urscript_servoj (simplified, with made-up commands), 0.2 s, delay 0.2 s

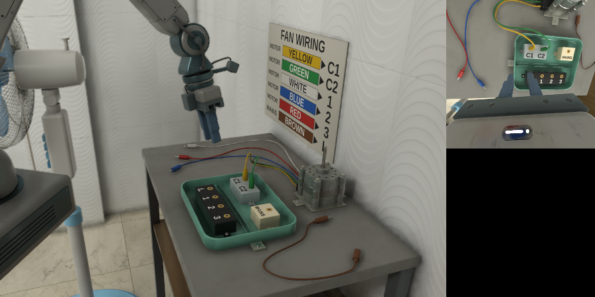R joints 25 28 -24 114 3 31 1, 386 -367 143, -1 -22 -97, -75 -64 16, 29. Torso joints 552. Base. Camera -452 -597 491, 89 22 -40, 24 -97 0
servoj([0.4318, 0.4964, -0.4158, 1.9838, 0.0535, 0.5452, 0.0171])
rq_move(188)
set_torso([0.552])
set_base([0.000, 0.000, 0.0000])

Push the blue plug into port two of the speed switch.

servoj([0.3928, 0.6085, -0.3413, 1.7871, 0.0452, 0.9259, -0.0177])
rq_move(178)
set_base([0.000, 0.000, -0.0003])
